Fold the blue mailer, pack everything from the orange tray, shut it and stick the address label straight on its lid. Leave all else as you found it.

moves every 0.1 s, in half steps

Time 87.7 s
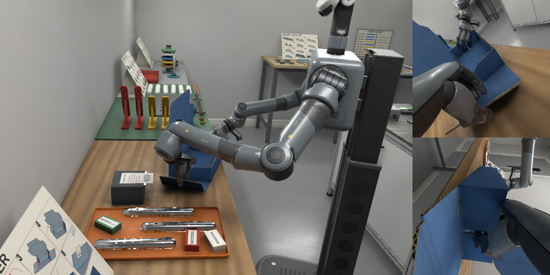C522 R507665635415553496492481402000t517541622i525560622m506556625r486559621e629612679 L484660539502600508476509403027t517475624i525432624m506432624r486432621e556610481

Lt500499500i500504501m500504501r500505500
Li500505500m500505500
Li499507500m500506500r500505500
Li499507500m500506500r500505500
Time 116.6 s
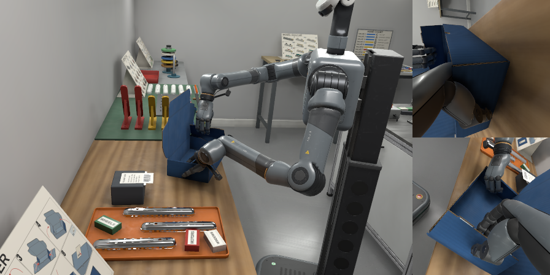C522 R509645629506597523472524407017t517525623i525559624m506559625r486560621e586585684 L489669568431570519467493406005t516477624i524455616m506455612r487456609e580624483

Rt501477499i502520501m500519500r498520500
Rt501476498i502518500m500519500r499513500
Rt500481497i501512500m500513500r499511500
hold
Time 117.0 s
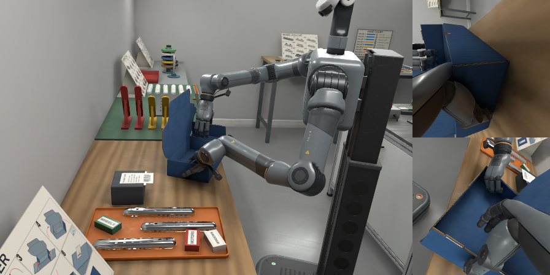C522 R509645629506597523472524407069t518496622i527582625m506582625r484580621e586585684 L489669568431570519467493406005t516477624i524455616m506455612r487456609e580624483

Rt500497499
Rt500503501
Rt500506501
Rt500508501
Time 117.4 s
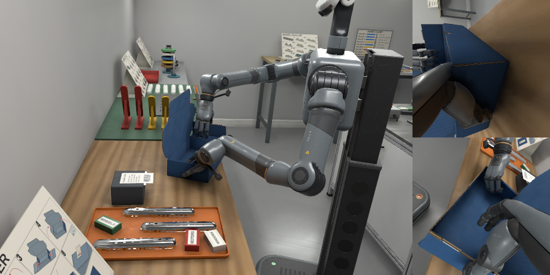C522 R509645629506597523472524407072t517495622i527584625m506584625r484584621e586585684 L489669568431570519467493406005t516477624i524455616m506455612r487456609e580624483

Rt500507501
Rt500507501
Rt499505501
Rt499504501
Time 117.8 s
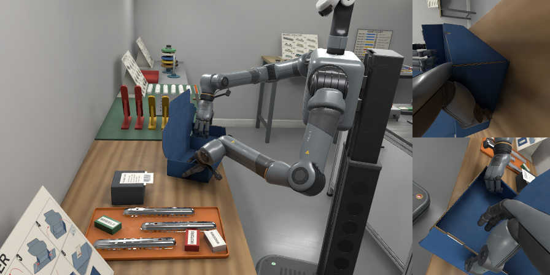C522 R509645629506597523472524407064t517503623i527584625m506584625r484584621e586585684 L489669568431570519467493406005t516477624i524455616m506455612r487456609e580624483

Rt499503500
Rt500504500
hold
R498500502498500500500
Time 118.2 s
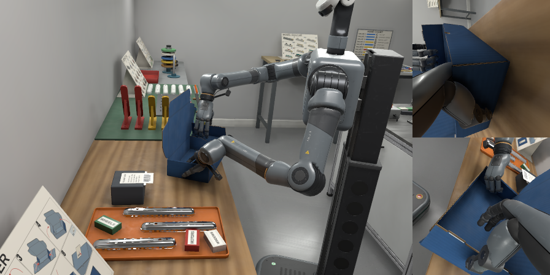C522 R509645629506597523472524407062t517505623i527584625m506584625r484584621e586585684 L489669568431570519467493406005t516477624i524455616m506455612r487456609e580624483

R503488516486502503500t500502501
R508474532474504506500
R511468543469504510500t500501501
R511472547467504510500t500499500
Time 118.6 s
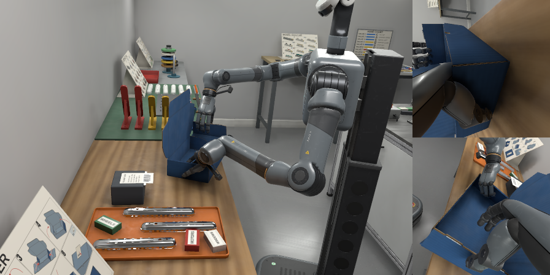C522 R511640634502600508470508405061t517506624i527584625m506584625r484584621e594584689 L489669568431570519467493406005t516477624i524455616m506455612r487456609e580624483

R513482549467506510500t500498500
R513490549469508510500
R514494553469510510500
R514498557469510512500t500501500e555502512
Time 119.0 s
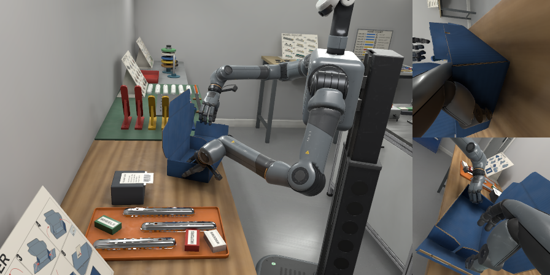C522 R513637644493598484465483408063t517505624i527584625m506584625r484584621e608584693 L489669568431570519467493406005t516477624i524455616m506455612r487456609e580624483

R516504559469508512500t500502500
R516510559469508512500t500503500
R516518563469512512500t500504500
R519524567471514512500
